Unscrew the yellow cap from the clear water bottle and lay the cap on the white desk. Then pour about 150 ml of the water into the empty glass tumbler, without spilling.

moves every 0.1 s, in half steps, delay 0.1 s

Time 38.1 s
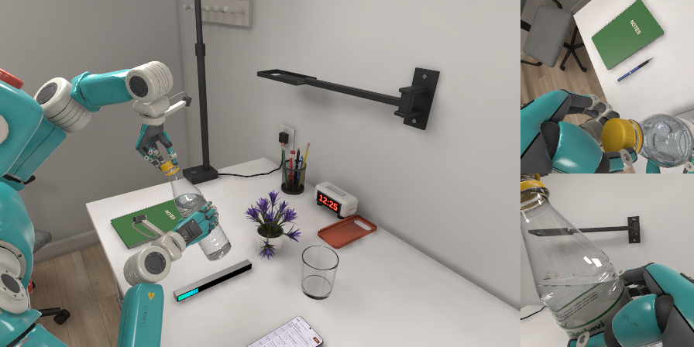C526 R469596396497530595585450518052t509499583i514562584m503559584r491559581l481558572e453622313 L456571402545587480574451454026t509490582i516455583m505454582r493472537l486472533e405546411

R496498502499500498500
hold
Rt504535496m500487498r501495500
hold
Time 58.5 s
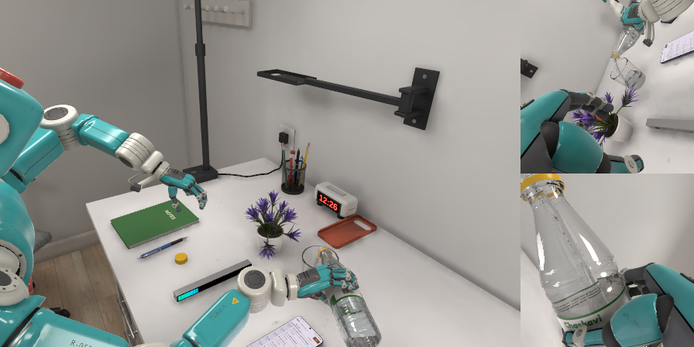C526 R538616365579561499560423524050t515500583i512561584m502559583r491558580l482557572e463611321 L463600409525597495404525509045t510497582i515442583m504442583r493473543l486475539e388565434

R495496498497500499500
hold
hold
hold
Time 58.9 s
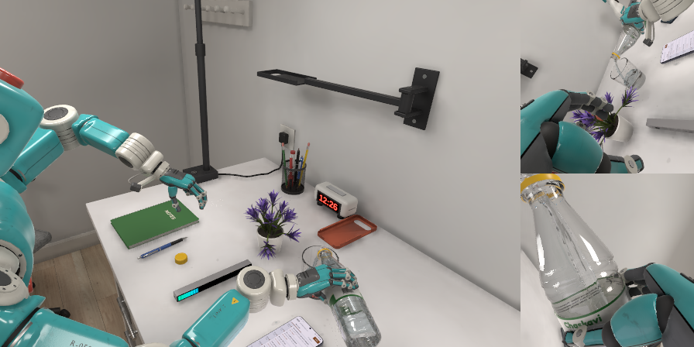C526 R538615364579561498559423525050t515500583i512561584m502559583r491558580l482557572e463611320 L463600409525597495404525509045t510497582i515442583m504442583r493473543l486475539e388565434

hold
hold
hold
R496494500
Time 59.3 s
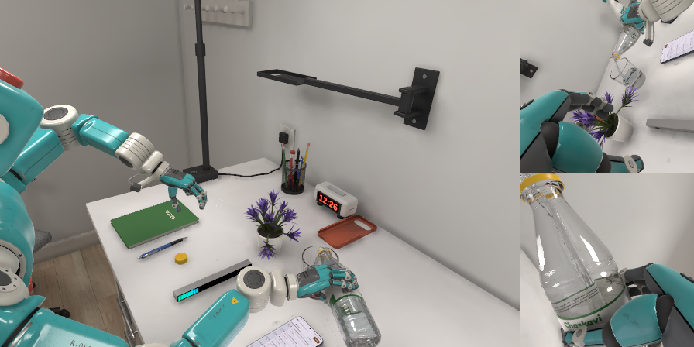C526 R538615364579561498559423525050t515500583i512561584m502559583r491558580l482557572e463611320 L463600409525597495404525509045t510497582i515442583m504442583r493473543l486475539e388565434

R496492500500502500500
R497490499
R497490499498502501500
R496490500
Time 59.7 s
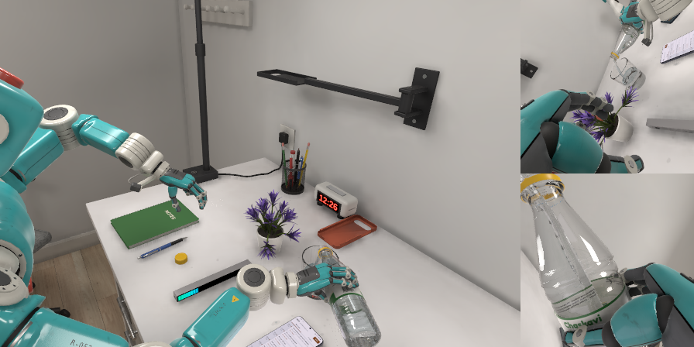C526 R538614364579561497560424525050t515500583i512561584m502559583r491558580l482557572e463610321 L463600409525597495404525509045t510497582i515442583m504442583r493473543l486475539e388565434

hold
R497506497513500501500
R497520497527500502500
R497524497534500503500
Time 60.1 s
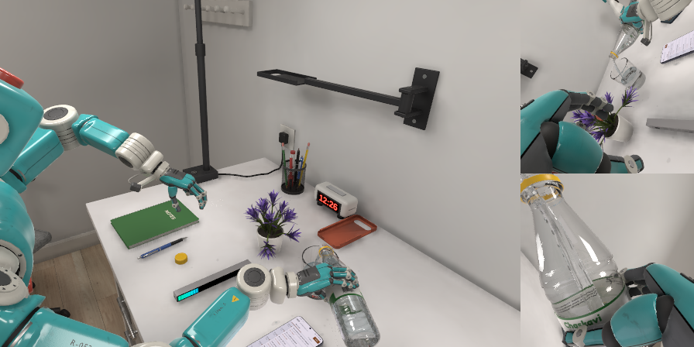C526 R538616364578562502561423517050t515500583i512561584m502559583r491558580l482557572e462612321 L463600409525597495404525509045t510497582i515442583m504442583r493473543l486475539e388565434

R497518497536500505500
R496510500532500504500
R494504502525500503500
R494500502516500502500
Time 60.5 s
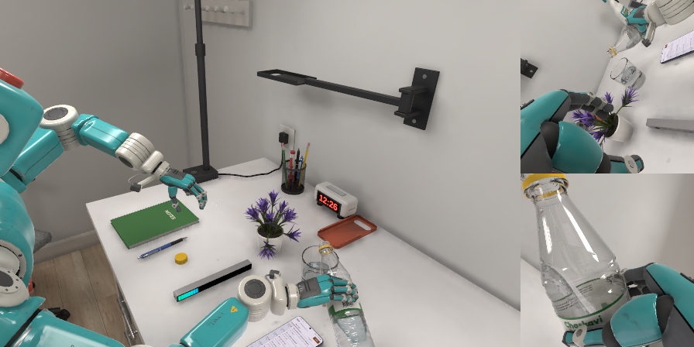C526 R538620365576562517563423499050t515500583i512561584m502559583r491558580l482557572e460614322 L463600409525597495404525509045t510497582i515442583m504442583r493473543l486475539e388565434

hold
hold
hold
hold
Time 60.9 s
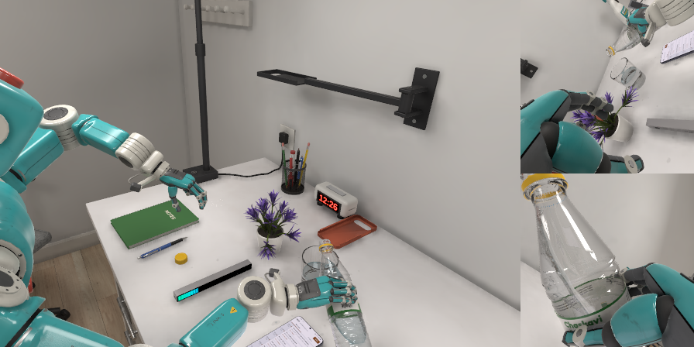C526 R538620365576562519564423496050t515500583i512561584m502559583r491558580l482557572e460615322 L463600409525597495404525509045t510497582i515442583m504442583r493473543l486475539e388565434

hold
hold
hold
hold
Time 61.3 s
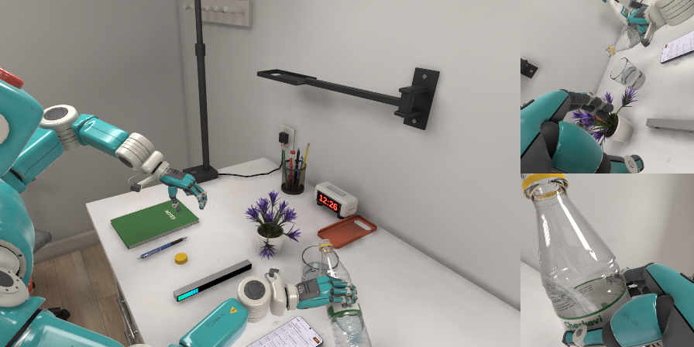C526 R538620365576562519564423497050t515500583i512561584m502559583r491558580l482557572e460615322 L463600409525597495404525509045t510497582i515442583m504442583r493473543l486475539e388565434

hold
hold
hold
hold
